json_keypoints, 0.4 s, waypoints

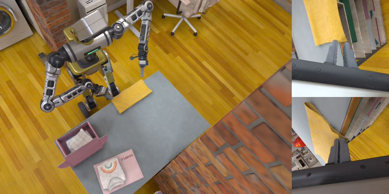R 324 -19 18, 54 47 -70, -53 -46 -72, 1. L 291 284 30, 60 -39 -70, -58 38 -72, 14. Base. Camera 964 -306 1546, -30 30 -90, 57 81 8
{"right": {"points": [259.5, -75.9, 101.7, 329.8, -14.4, 25.6, 318.5, -24.3, 10.2]}, "left": {"points": [218.9, 331.4, 113.6, 281.1, 290.7, 17.8, 301.1, 277.7, 42.5]}, "base": [0.0, 0.0, 0.000]}

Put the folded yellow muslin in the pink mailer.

{"right": {"points": [259.5, -76.0, 101.7, 329.3, -14.8, 25.1, 318.8, -24.0, 10.8]}, "left": {"points": [253.2, 321.2, 149.1, 304.1, 289.7, 43.6, 323.4, 268.7, 65.3]}}
